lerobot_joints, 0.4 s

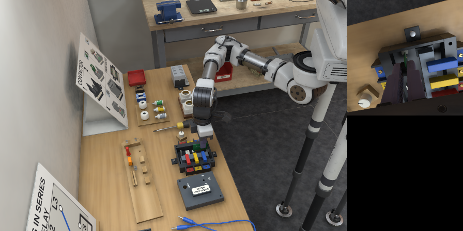R joints 39 93 -84 127 -84 94 -113, 590 156 51, 0 -1 -100, -36 93 -1, 8. Torso joints 588. Base. Camera 498 966 926, 17 -72 -67, -98 -18 -6
{"j1.pos": 39.2, "j2.pos": 92.9, "j3.pos": -83.8, "j4.pos": 126.6, "j5.pos": -84.1, "j6.pos": 93.6, "j7.pos": -113.1, "grip.pos": 7, "t1.pos": 588.4, "forward.pos": 0.0, "left.pos": 0.0, "turn_left.pos": 0.0}

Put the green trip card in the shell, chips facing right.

{"j1.pos": 39.2, "j2.pos": 92.3, "j3.pos": -85.1, "j4.pos": 126.8, "j5.pos": -85.4, "j6.pos": 92.9, "j7.pos": -113.0, "grip.pos": 0, "t1.pos": 588.4, "forward.pos": -0.2, "left.pos": 0.0, "turn_left.pos": 0.0}
